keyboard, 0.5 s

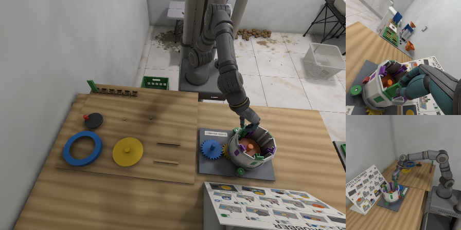R 278 583 308, 2 100 -6, 81 -5 -58, 0, tips 13 33 105, 19 46 106, 5 45 105. Base. Camera 1621, 0 85 53, 100 0 0

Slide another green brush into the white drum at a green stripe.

> f19
